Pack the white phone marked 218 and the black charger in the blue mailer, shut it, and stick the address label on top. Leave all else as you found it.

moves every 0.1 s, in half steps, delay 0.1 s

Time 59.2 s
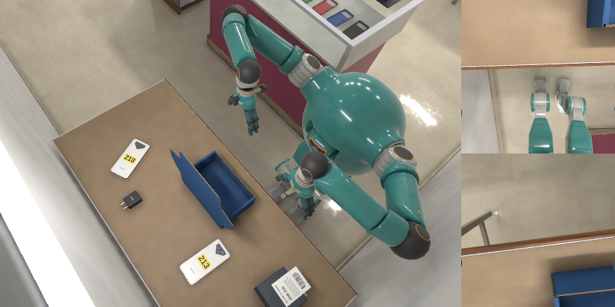C562 R526737414500600501556501417126t500425646i512574647m488574647e516692486 L566736339499600501444499583126t500575645i512426647m488426647e625692294

hold
B501499501
B502495502
B504490505
B507486508
B509481510
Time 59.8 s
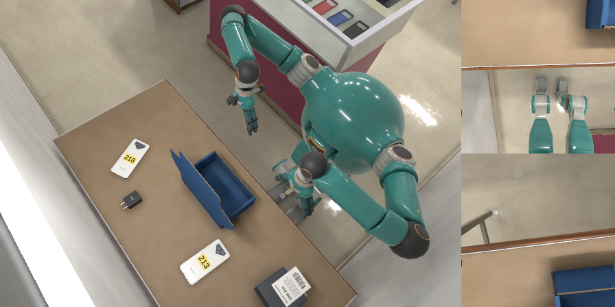C562 R525737415500600501557501418126t500425646i512574647m488574647e514692487 L565736339499600501443499582126t500575645i512426647m488426647e624692295

B511477512
B513474514
B514471515
B515468517
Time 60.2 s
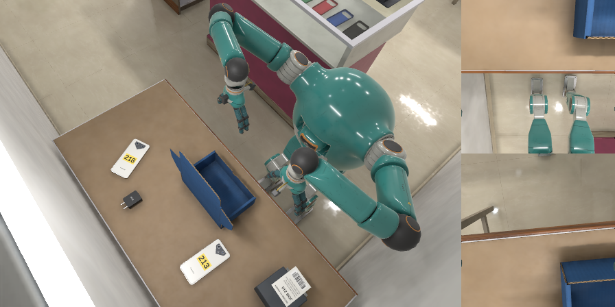C562 R516737416500600501560501420126t500425646i512574647m488574647e502692487 L559736342499600501440499580126t500575645i512426647m488426647e620692300

B516465518
B517464519
B518463519
B518463520
